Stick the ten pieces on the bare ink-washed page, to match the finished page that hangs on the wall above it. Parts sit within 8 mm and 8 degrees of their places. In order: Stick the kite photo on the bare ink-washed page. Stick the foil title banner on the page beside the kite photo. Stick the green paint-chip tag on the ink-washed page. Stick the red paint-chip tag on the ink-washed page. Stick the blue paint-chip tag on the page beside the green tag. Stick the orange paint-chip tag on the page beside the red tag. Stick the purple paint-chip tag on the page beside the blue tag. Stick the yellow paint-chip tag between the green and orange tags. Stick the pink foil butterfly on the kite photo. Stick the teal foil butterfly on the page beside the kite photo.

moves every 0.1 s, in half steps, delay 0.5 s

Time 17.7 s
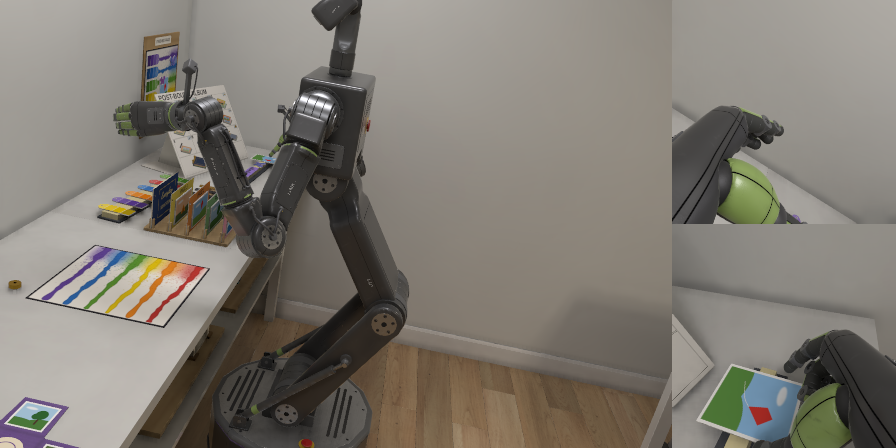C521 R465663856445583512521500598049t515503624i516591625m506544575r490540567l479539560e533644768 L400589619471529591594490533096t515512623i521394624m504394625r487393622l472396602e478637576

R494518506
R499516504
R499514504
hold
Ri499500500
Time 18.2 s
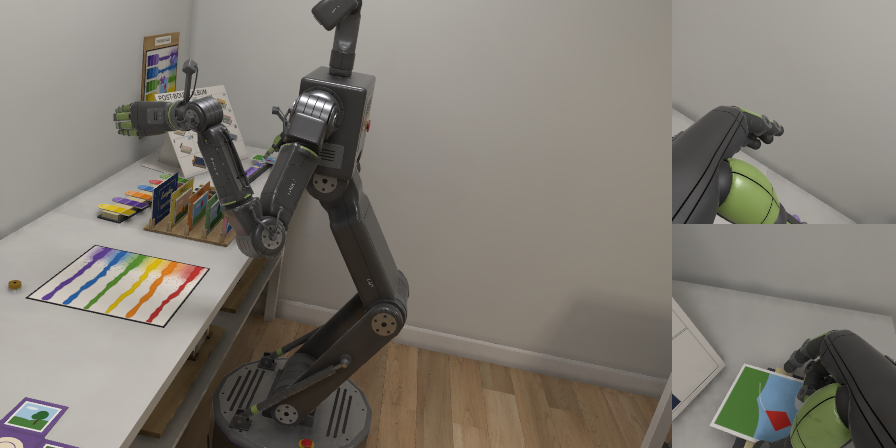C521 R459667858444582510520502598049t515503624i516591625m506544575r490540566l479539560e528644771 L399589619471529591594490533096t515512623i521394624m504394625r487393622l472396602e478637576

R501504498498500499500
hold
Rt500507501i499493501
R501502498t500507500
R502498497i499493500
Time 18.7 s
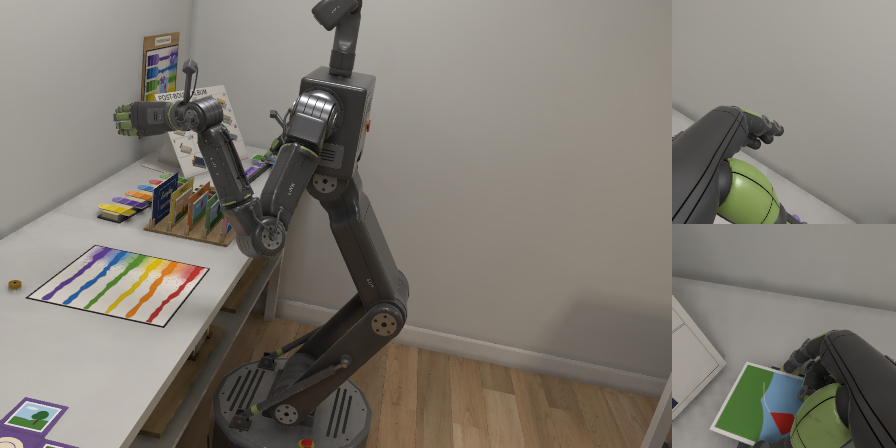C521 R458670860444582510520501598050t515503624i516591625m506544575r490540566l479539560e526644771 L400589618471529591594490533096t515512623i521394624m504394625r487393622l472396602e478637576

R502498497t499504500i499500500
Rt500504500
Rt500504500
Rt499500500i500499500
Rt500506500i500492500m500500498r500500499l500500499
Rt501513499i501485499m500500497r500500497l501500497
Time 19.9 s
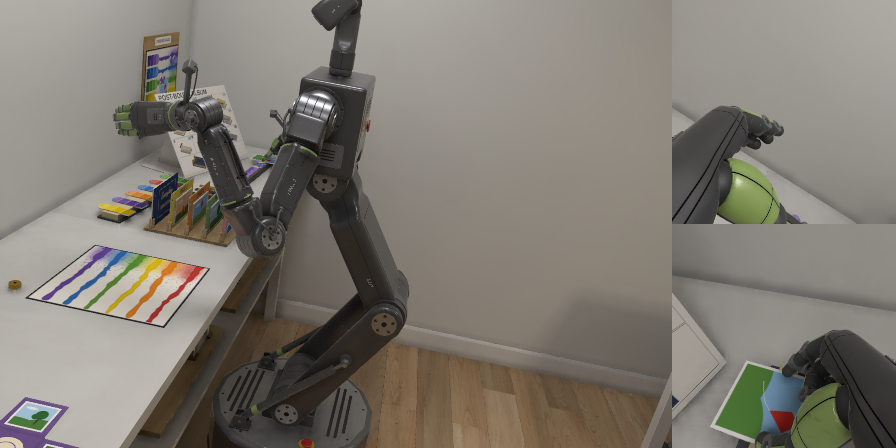C521 R458670859445583510520502598039t515510624i516585626m506544572r490540563l479539557e526644771 L400589618471529591594490533096t515512623i521394624m504394625r487393622l472396602e478637576

R500486500
R500476500m500500497r500501498l500501498
R500468500500498500500
R498454496503488499500m500500497
R493440493504476501500m500501498r499501499l500501499
R489436488503468499500
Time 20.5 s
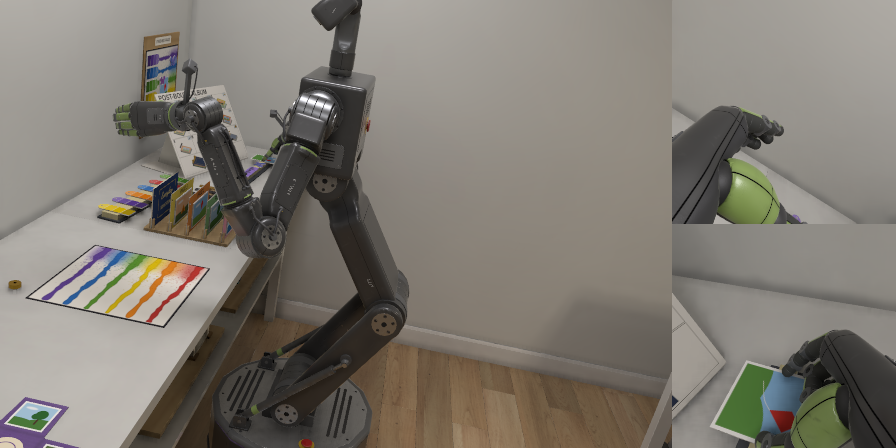C521 R458670859445583510520502598039t515511624i516585626m506544567r490540559l479540554e527644771 L399589619471529591594490533096t515512623i521394624m504394625r487393622l472396602e478637576

R485434483500466500500
R481438475500466500500r500501499l500501499
R477442470500466500500
R472448467498466499500
R468452461498466499500
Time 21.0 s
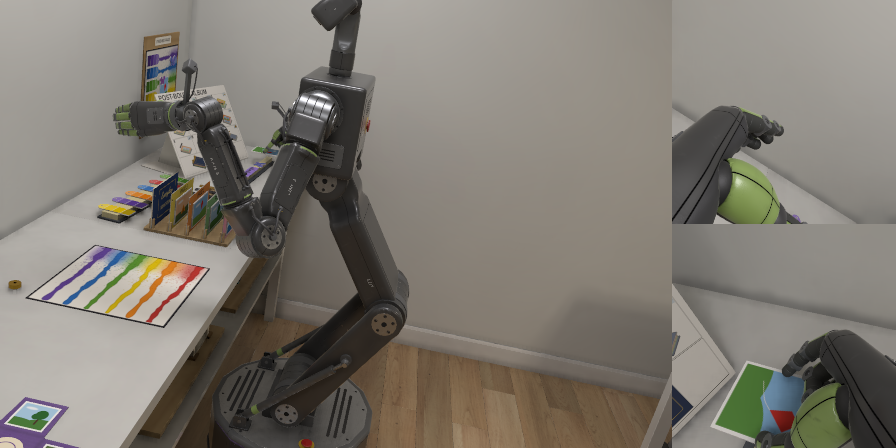C521 R457660859444583506512500599039t515511624i516585626m506544563r490541557l479541552e530641775 L399589619471529591594490533096t515512623i521394624m504394625r487393622l472396602e478637576

R466458458499466502500
R462462453499466502500e499476523
R457468449500466500500
R457474446500466500500
R453478441499464502500
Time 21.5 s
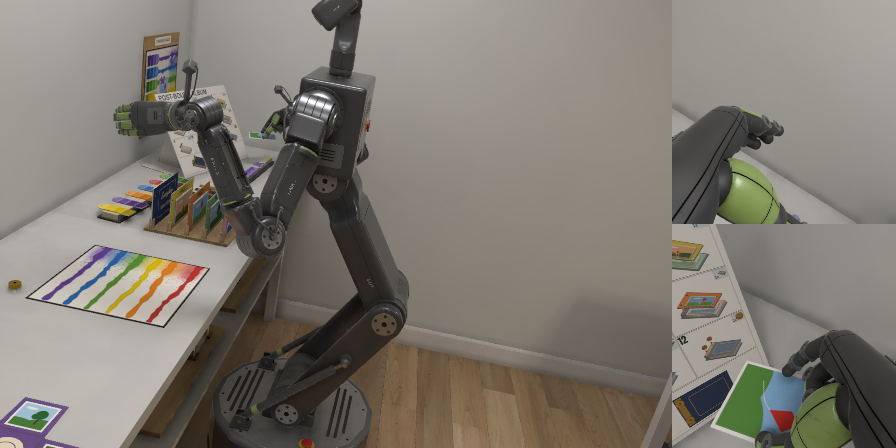C521 R451643851446583487477500597039t515511624i516585626m506545563r490542556l478542551e534632785 L400589619471529591594490533096t515512623i521394624m504394625r487393622l472396602e478637576

R451482437499466502500
R447488435500468500500
R451492437500470500500
R469494460500480500500
hold
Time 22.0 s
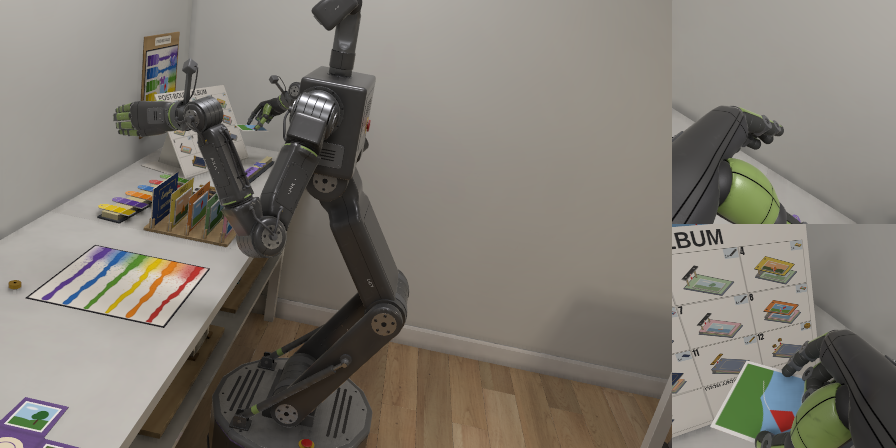C521 R440635837452583471448500585039t515511624i516585626m506545563r490542556l478542551e532627790 L400589619471529591594490533096t515512623i521394624m504394625r487393622l472396602e478637577

R501498498
hold
hold
hold
B500500502
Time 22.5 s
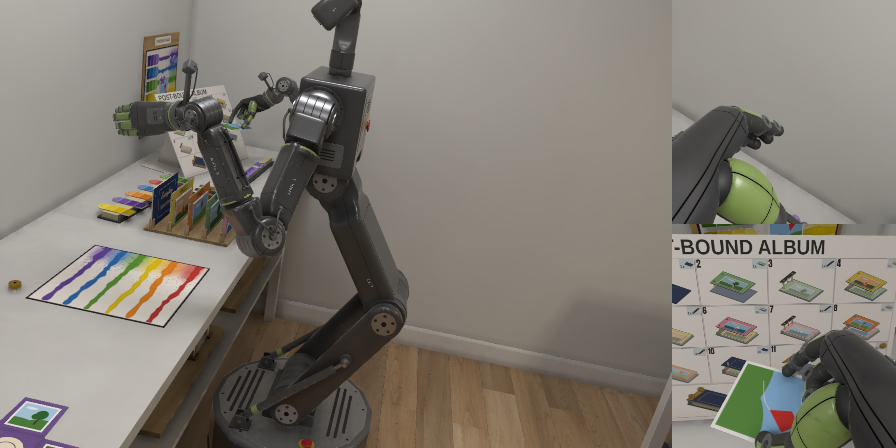C521 R428633823461583460429500570039t515511624i516585626m506545563r490542556l478542551e527624793 L399589619471529591594490533096t515512623i521394624m504394625r487393622l472396602e478637577

B499501507
B498503516
B497505525
B496507533
B494508541
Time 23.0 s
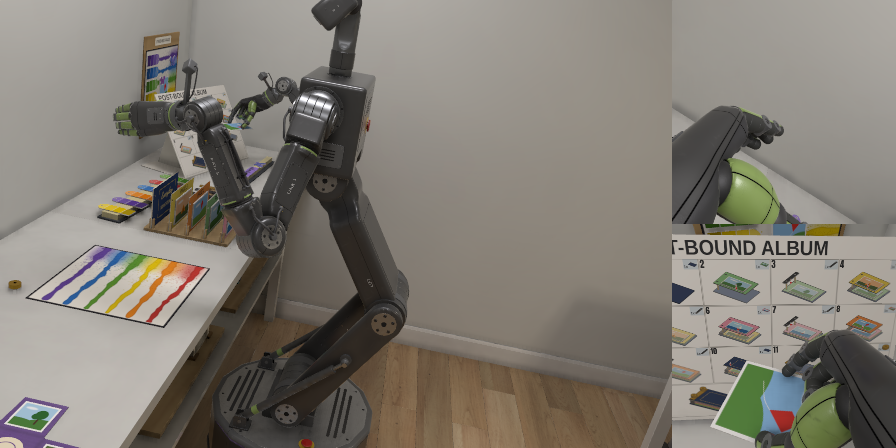C521 R428633823461583460429500570039t515511624i516585626m506545563r490542556l478542551e527625793 L400589618471529591594490533096t515512623i521394624m504394625r487393622l472396602e478637576

B493509548
B492510555
L503498499 B492511561
B491512566
B490513571
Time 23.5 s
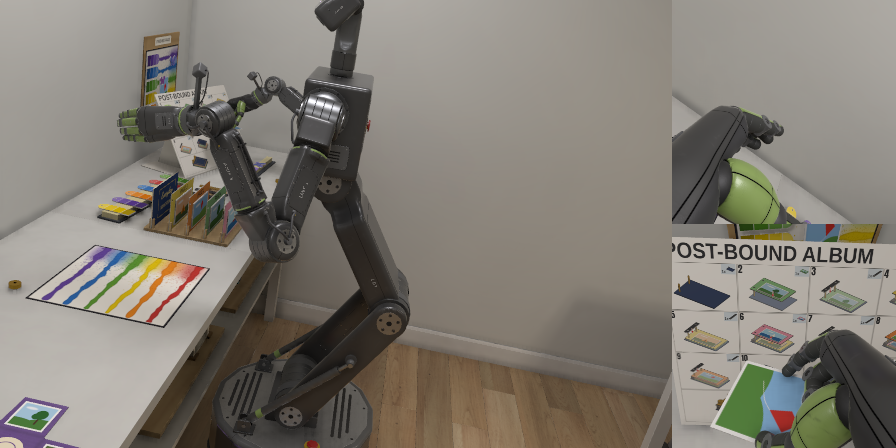C521 R416633811465583456422500563039t515511624i516585626m506545563r490542556l478542551e517625791 L407589604462529588590490543096t515512623i521394624m504394625r487393622l472396602e490637570

B489514576
B489515579
B489515581
B489515583
B488515583
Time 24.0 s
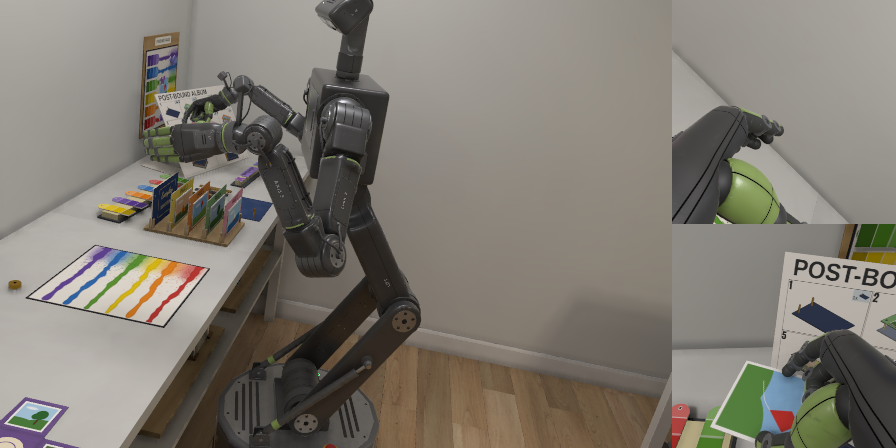C521 R391633778476583449410500543039t515511624i516585626m506545563r490542556l478542551e494625782 L431589575443530576578490562096t515512623i521394624m504394625r487393622l472396602e519637561

B488516585
B488515583
B489515581
B489514578
B490514575
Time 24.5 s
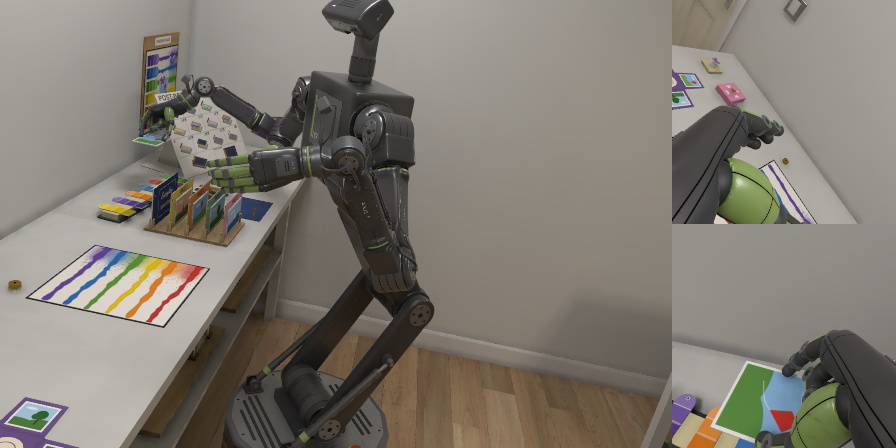C521 R372633727492583445401500514039t515511624i516585626m506545563r490542556l478542551e469624762 L471589546422529556555490583096t515512623i521394624m504394625r487393622l472396602e559637559

B490513570
B491512565
B492511559
B493510553
B494509546
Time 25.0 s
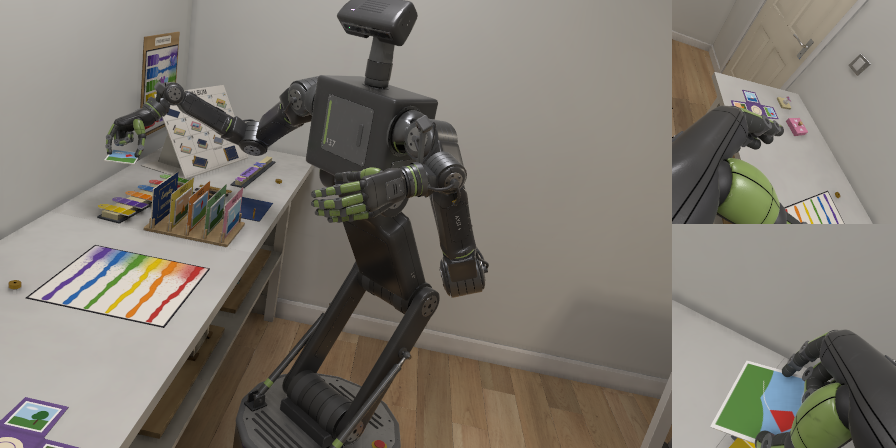C521 R369633675509583445401500484039t515511624i516585626m506545563r490542556l478542551e451624737 L517589530409529530528490595096t515512623i521394624m504394625r487393622l472396602e597637569

B495507538
B496506531
B497504522
B498502514
hold
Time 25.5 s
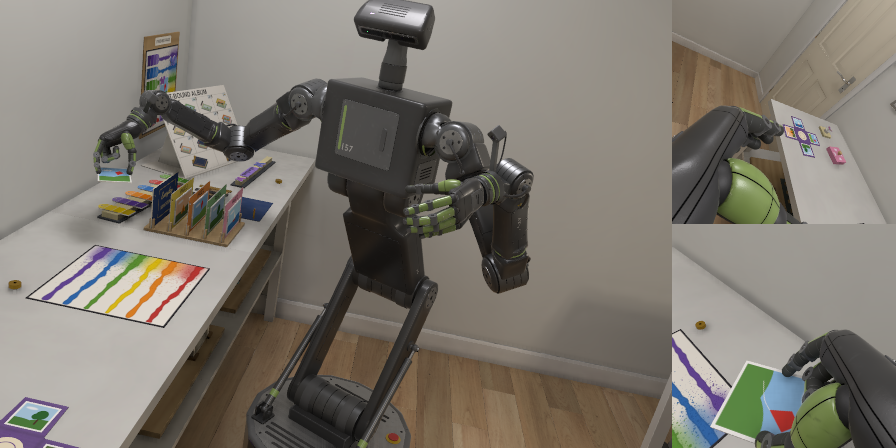C521 R376633638520583448407500464039t515511624i516585626m506545563r490542556l478542551e443624716 L551589528405529510508490599096t515512623i521394624m504394625r487393622l472396602e621637583

hold
hold
hold
hold
hold
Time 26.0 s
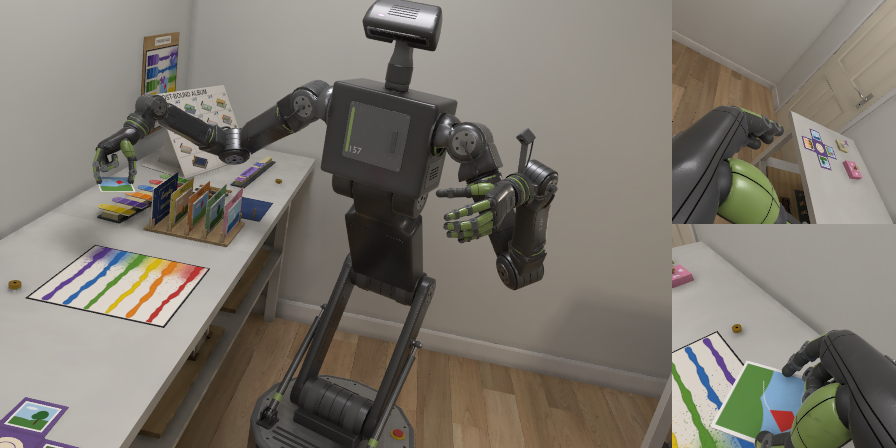C521 R381633625524583450410500457039t515511624i516585626m506545563r490542556l478542551e441625708 L564589529404529503500490600096t515512623i521394624m504394625r487393622l472396602e629637589

R520500470500486500500
R538504441500472500500
R543508430500466500500
R542512432500466500500
R539518435500466500500
R538524441498466499500
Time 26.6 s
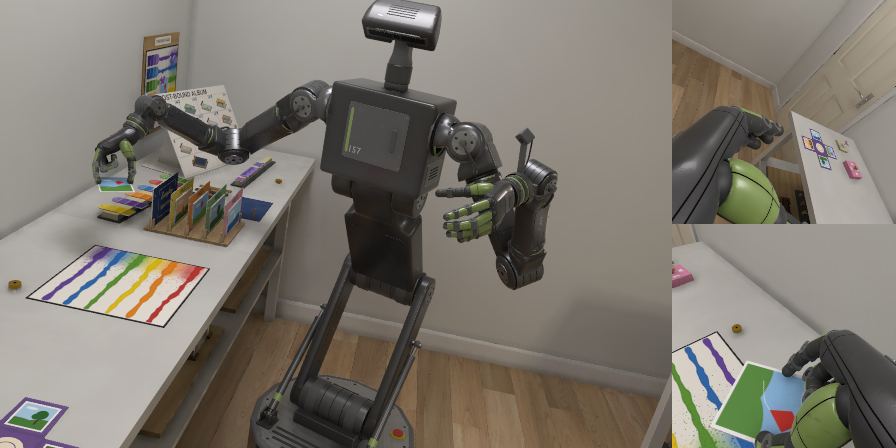C521 R380633626524583449410500457039t515511624i516585626m506545563r490542556l478542551e442625708 L563589529404529503500490600096t515512623i521394624m504394625r487393622l472396602e629637589

R534530446498466499500
R532534449500466500500
R530540453499466502500
R528546456497466501500
R524552461498466499500
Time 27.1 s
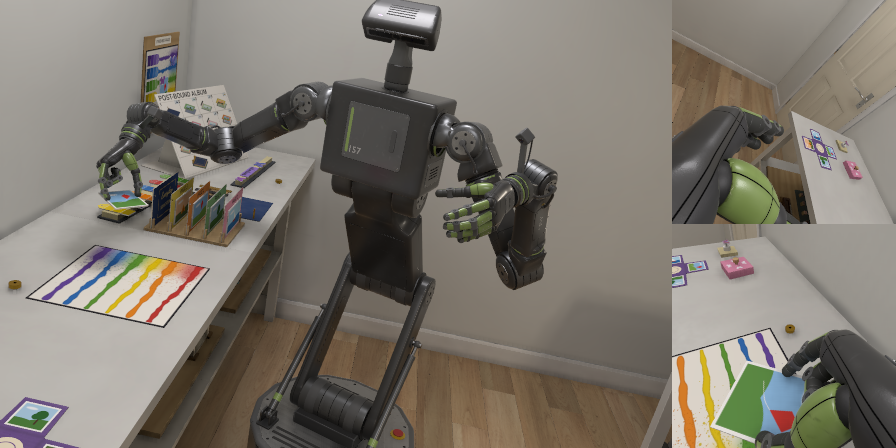C521 R391636609538583459426500433039t515511624i516585626m506545563r490542556l478542551e436623700 L563589529404529503500490600096t515512623i521394624m504394625r487393622l472396602e629637589

R520556467500466500500
R518564474500466500500
R515566478500468500500
R509560487500472500500
R504552493499476502500
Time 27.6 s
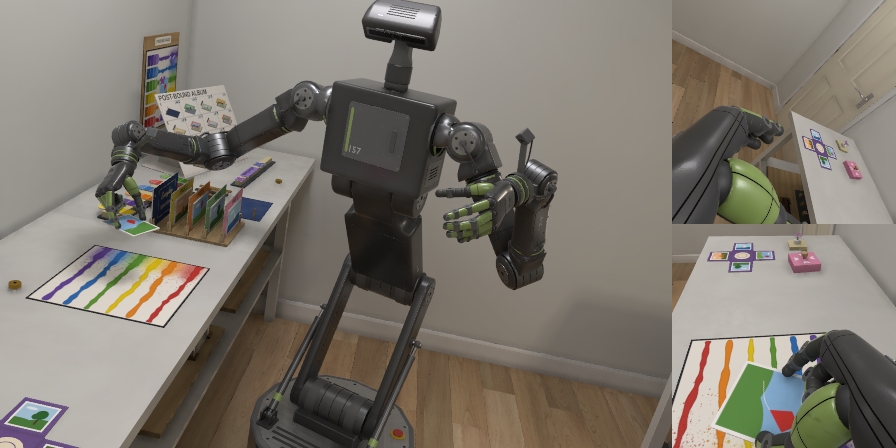C521 R399647595549583473451500413039t515511624i516585626m506545563r490542556l478542551e433625687 L563589529404529503500490600096t515512623i521394624m504394625r487393622l472396602e629637589

R501530498499486502500
hold
hold
hold
hold
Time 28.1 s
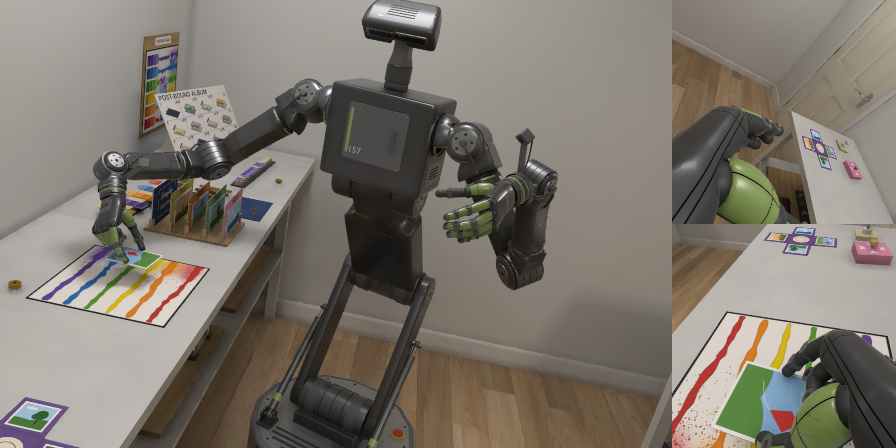C521 R403664588556582489480501402039t515511624i516585626m506545563r490542556l478542551e433626671 L563589529404529503500490600096t515512623i521394624m504394625r487393622l472396602e629637589

R502498501
hold
hold
R506512494
R510526485500498500500
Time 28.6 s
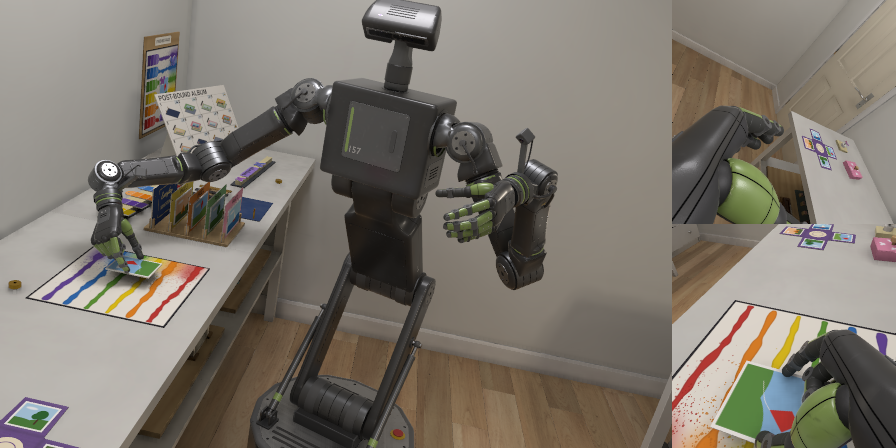C521 R404668588556583492486500401039t515511624i516585626m506545563r490542556l478542551e433626667 L563589529404529503500490600096t515512623i521394624m504394625r487393622l472396602e629637589

R509530487
R503522495
R502518501
R501514503
R501508503
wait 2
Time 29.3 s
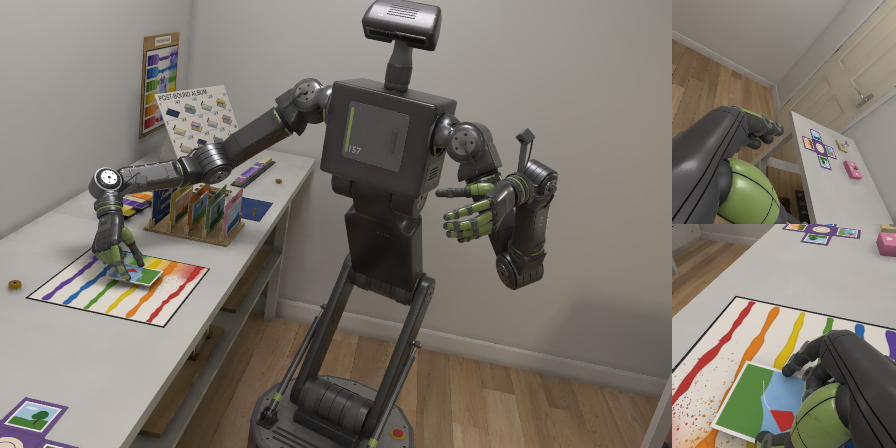C521 R405673586556582493487500401039t515511624i516585626m506545563r490542556l478542551e434626664 L563589529404529503500490600096t515512623i521394624m504394625r487393622l472396602e629637589

hold
Rr500501500
R501504503t499511500i499489500m500500502r500500501l500499501
Rt499500500i499499500m500500506r500499506l501498505
R501502503t499493500i499505500m500499510r500497506l501497506
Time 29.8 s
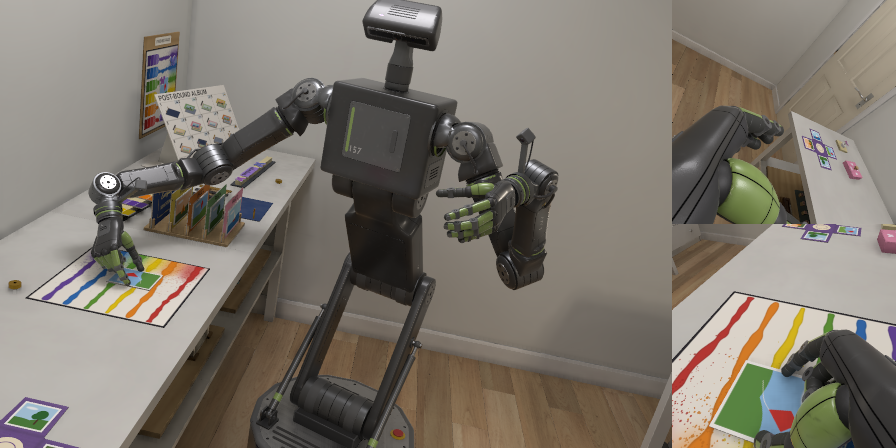C521 R405675586556583492487500401039t516511624i516585626m506545563r490542556l478542551e434626662 L563589529404529503500490600096t515512623i521394624m504394625r487393622l472396602e629637589

R502492504t499491500i499507500m500499508r500499507l501498506
R502482501t498490499i498508499m500500505l500499504
R500482486497500501500t499495500i498506499m500500502r500501503l500500502
R500488471t500499500i500501500r500500502l500500502
R502498472497500501500t500501500
R501504481i501498500
R501512491t500501500
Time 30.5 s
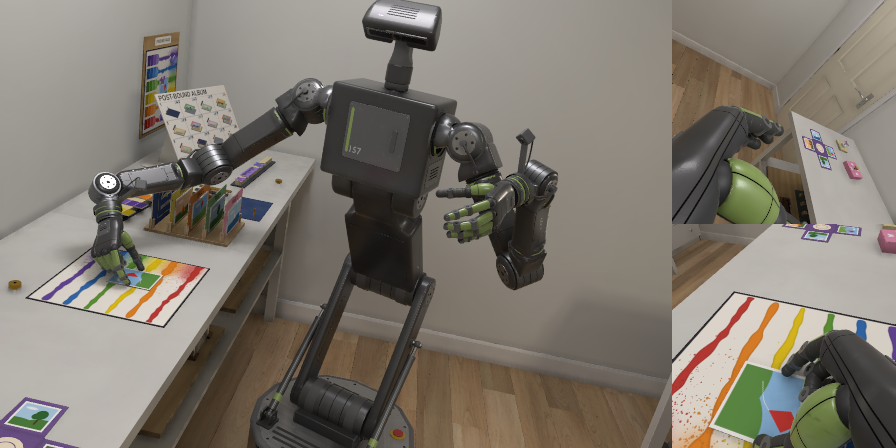C521 R405674586556583492487500401048t515504625i516590626m506544573r490540563l479539557e434627663 L563589529404529503500490599096t515512623i521394624m504394625r487393622l472396602e629637589

R501514498
R501508503
hold
R503506502
hold
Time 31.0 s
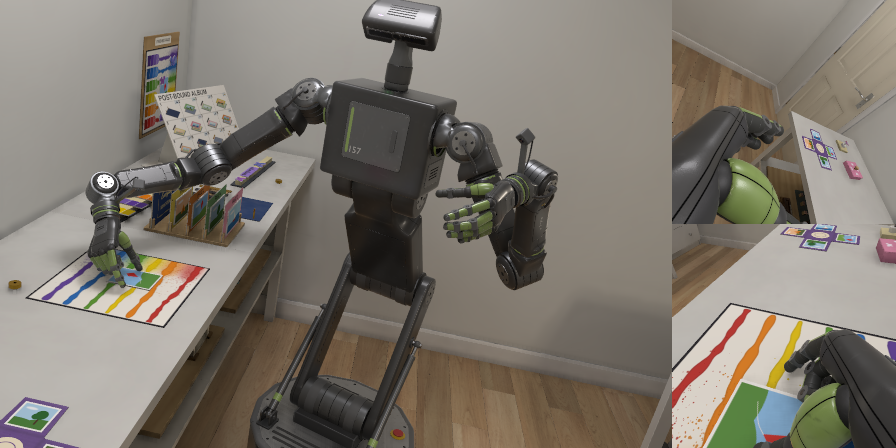C521 R405674580556583491487498401050t515502624i515591625m506544574r490540566l478539560e434625657 L563589529404529503500490600096t515512623i521394624m504394625r487393622l472396602e629637589

Rt497501500
Li499500500m500507500r500502500
Rt496502500 Li497500500m500533494r500520501l501508504
Li495500500m501555473r501552487l503537506
Rt496502500 Li495500500m502551457r502562458l507561486
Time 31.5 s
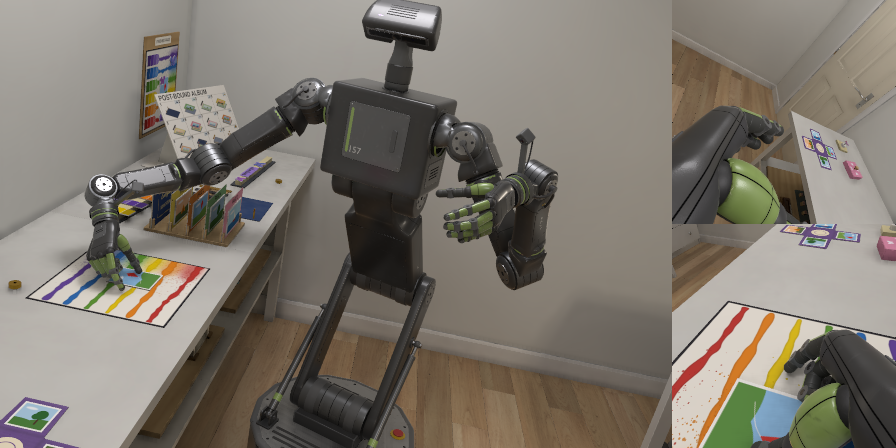C521 R404675580556583491487498401051t517501624i515591625m506544574r490540566l478539560e434624656 L563589529404529503500490600096t515512623i521394624m504394625r487393622l472396602e629637589

Rt496502500 Lm502528461r502542447l506554460
Rt495503500 Lm501509478r502515460l505527456
Lm501503491r501502486l501504473
Lm500500494r500500498l500500491
Rt495503500 Lr500500498
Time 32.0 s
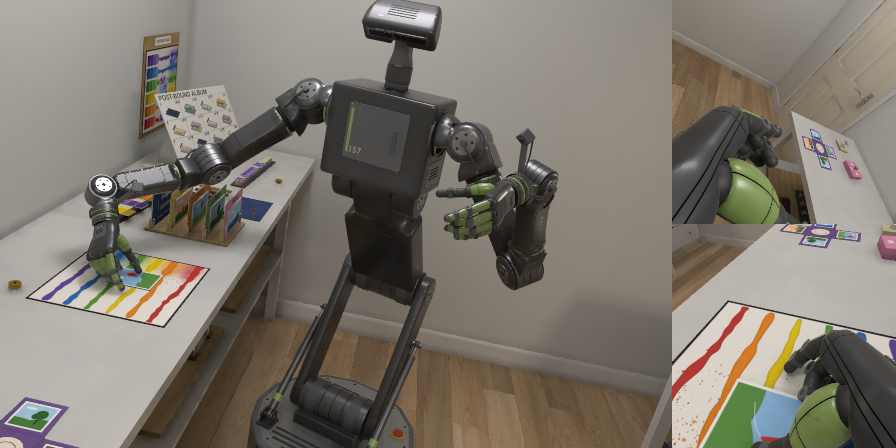C521 R404675579556583492487499401051t517501624i515591625m506544574r490540566l478539560e434624656 L563589529404529503500490600076t515512623i516395624m505448600r488445607l474435607e629637589

Rt494503500 Lr500500498l500500498
Lr500500498
Lr500500498l501500498
Rt494504500 Ll500500498
R502506504
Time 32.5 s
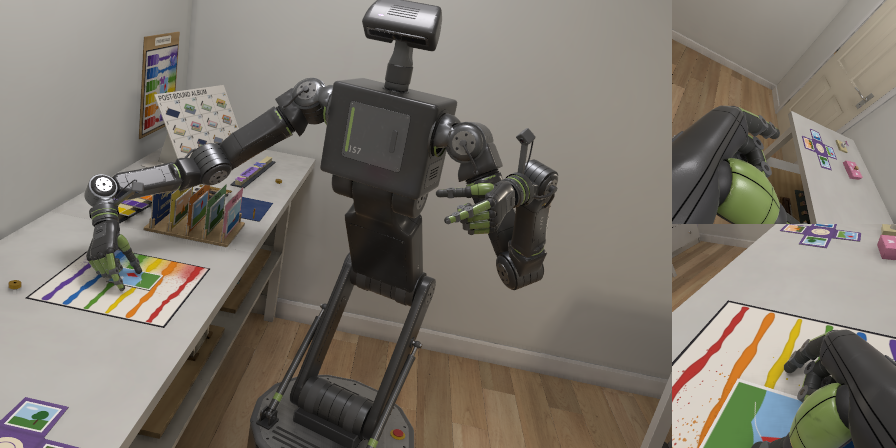C521 R404675579556583492487499401051t516502624i515591625m506544574r490540566l478539560e434624656 L563589529404529503500490600072t515512623i515395624m506456574r490460568l479462563e629637589

hold
Rt494504500
Rt493504500
hold
hold
hold
hold
Rt493505500
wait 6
R501492503500500500500t492505499 Lt500495502i500510502
R502476501503500499500 Lt500488502i500517502
R502458501t496502499 Lt500489501i500516501
R502442504t505497500 Lt500488500i500511500
R502424504t507496501 Lt500491500i500511500
R504410501 Lt500489500i500512500
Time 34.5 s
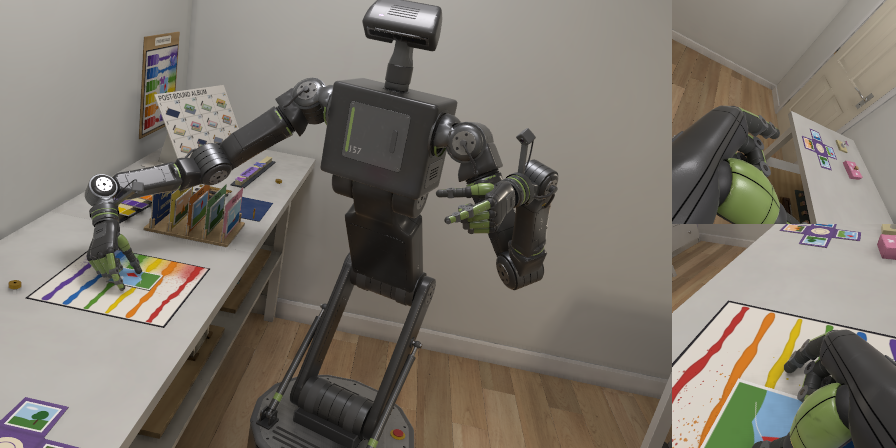C521 R405674580556583492486500401048t512504624i515591625m506544574r490540566l478539560e434624656 L563589529404529503500490600070t515511623i515397624m506456574r490460566l478461560e629637589

R517404490497494505500 Lt500489500i500511500
R532402481493486510500t501499500 Lt500490500i500512500
R545404477492482512500 Lt500490500i500511500
R548408479492480512500 Lt500491500i500506500
R551406479492480512500 Lt500490500i500504500
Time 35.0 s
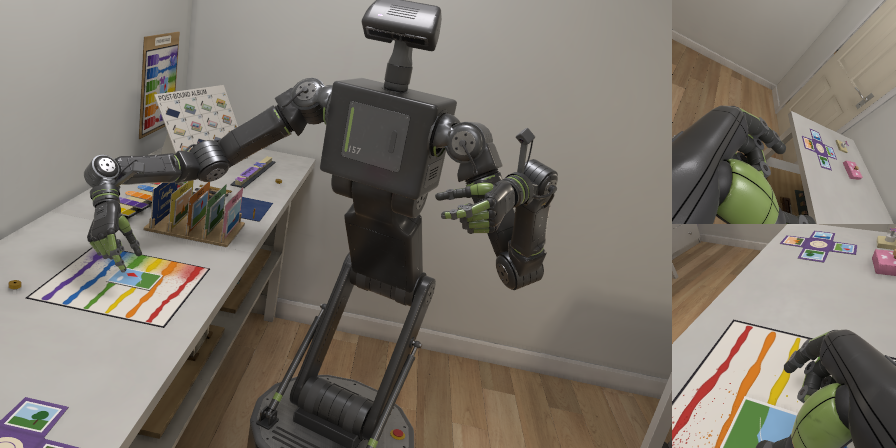C521 R405658580556583493486500401049t514503624i515591625m506544574r490540566l478539560e431623661 L563589529404529503500490600041t515493625i515420626m506456574r490460566l478461560e629637589

R554408481492480512500 Lt500498499i500505499
R560414483492478512500 Lt501488497i502516496m500500498r500499498l501499498
R563418485491478513500 Lt500496499i500504499m500501500r500499500l501500500
R569422487489476512500 Lt501486497i502510497m500500498r500499499l500499498
R574424490489474512500 Lt499501501i498491502m500500501r500500501l500500501
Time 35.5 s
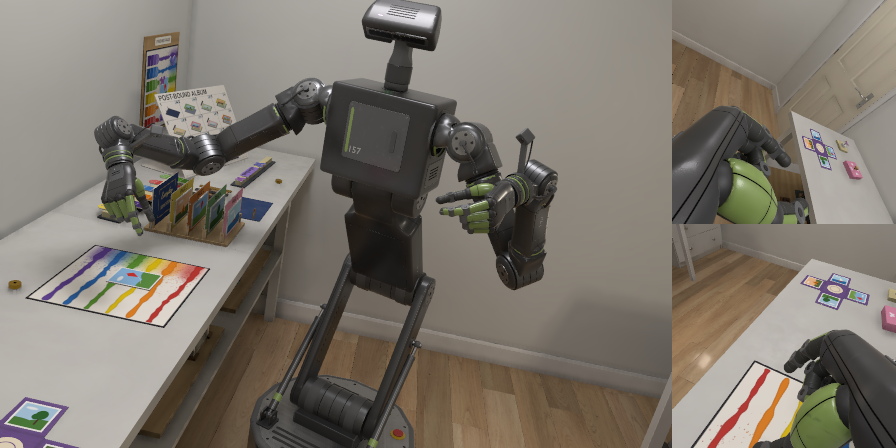C521 R414635575548587495500494400050t515502624i515591625m506544574r490540566l478539560e429620660 L563589529404529503500490600020t515480625i515433626m506456574r490460566l478461560e629637589

R582432493488474514500 Lr500500501
R589438497487472513500
R586450505488472511500
R575462507489476509500
R544482506494486506500 Li500499500
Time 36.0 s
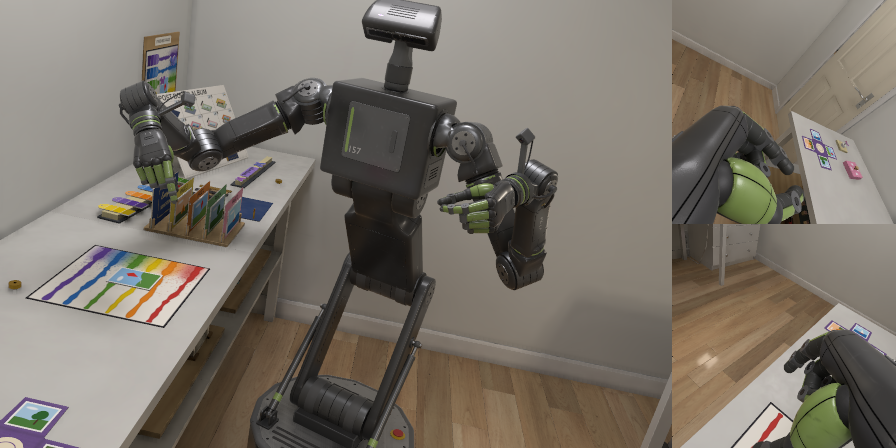C521 R430614570538592497522487403050t515502624i515591625m506544574r490540566l478539560e428614653 L563589529404529503500490600002t516467622i517444623m506456573r490459565l479461559e629637589

hold
hold
hold
hold
hold
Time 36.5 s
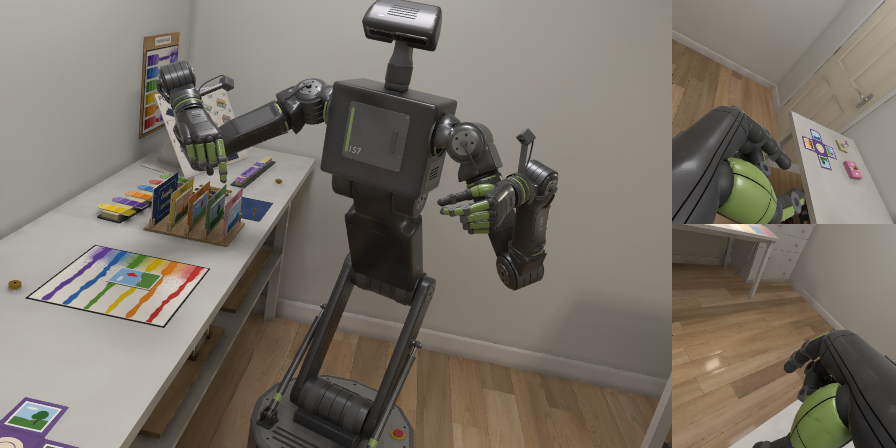C521 R451600569528596494546482413050t515502624i515591625m506544574r490540566l479539560e430612645 L563589529404529503500490600011t515472624i515435625m506456574r490460566l479461560e629637589

L502496504
L501496506
hold
hold
hold
B500500499
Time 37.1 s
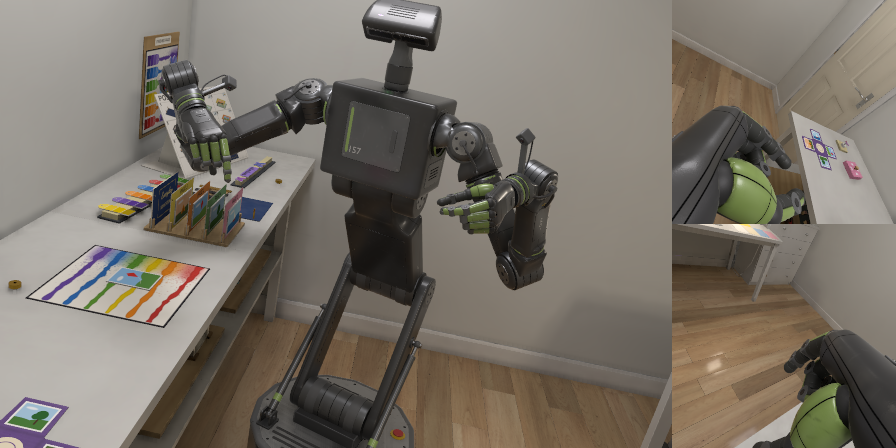C521 R452600570528596495546482413050t515502624i515591625m506544574r490540566l479539560e430612645 L563589529404529503500490600012t515472624i515435625m506456574r490460566l479461560e629637589

B499499494
B498498488
B497497482
R499496504 B496496476
B495494469
B494493463
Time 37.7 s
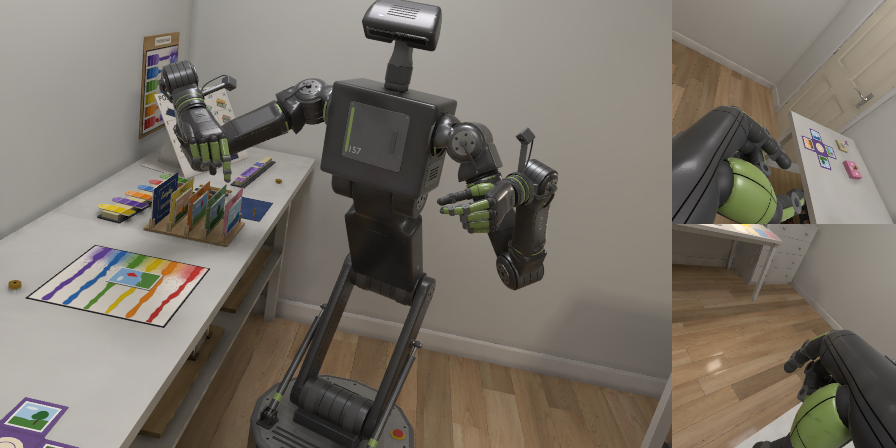C521 R452600570528596494546482413050t515502624i515591625m506544574r490540566l479539560e430612645 L563589529404529503501490600012t515472624i515435625m506456574r490460566l479461560e629637589

B492493458
B491492453
B491491448
B490490442
B489490438
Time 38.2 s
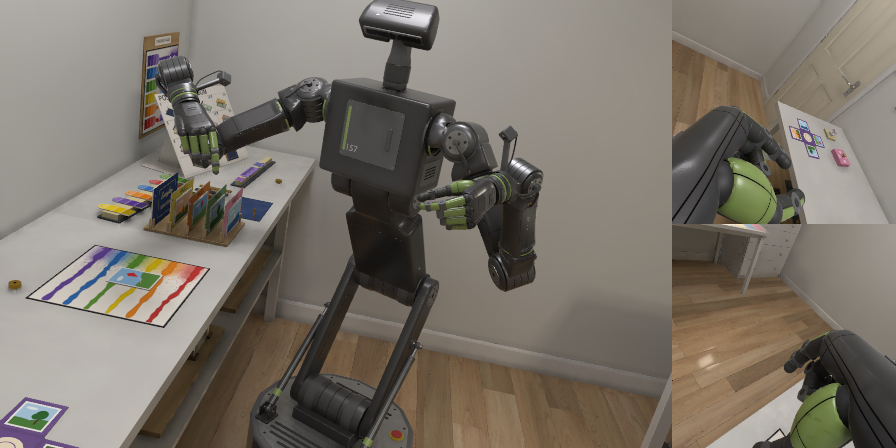C521 R444600581527596492538482409050t515502624i515591625m506544574r490540566l479539560e429612656 L551589531405529512509490599012t515472624i515435625m506456574r490460566l479461560e623637586

B488489433
B488488430
B487488426
B486487423
B485487420
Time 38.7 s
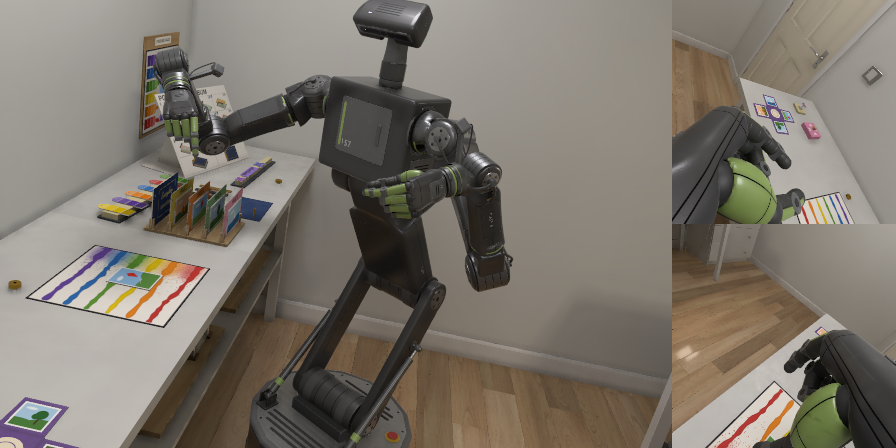C521 R428600613525596486518482403050t515502624i515591625m506544574r490540566l479539560e430612691 L522589541410529532530490595012t515472624i515435625m506456574r490460566l479461560e603637578

B485487419
B485487417
B485486414
B485486414
B485486414
